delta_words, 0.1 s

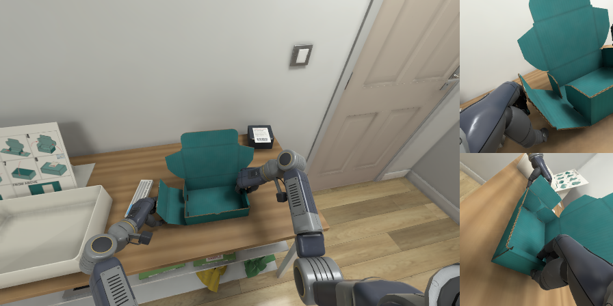R 55 613 420, -9 98 16, -99 -10 5, 0, tips 12 40 123, 17 57 123, 7 45 62, -10 43 56, -22 41 51. L -238 617 341, 33 87 38, 6 38 -92, 30, tips 14 -15 124, 15 -78 125, 6 -43 74, -10 -40 66, -21 -39 60. Base. Camera 658, 0 69 72, 100 0 0

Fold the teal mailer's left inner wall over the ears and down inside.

R left 1 down 8 tipaway 0t507531484i504475487m500500501r500500500l500500500 L right 6 up 1 away 1 tipaway 2 ccw 6 tipright 1 close 1t500500500i501500500m500500500r500500500l500500500 B500500500
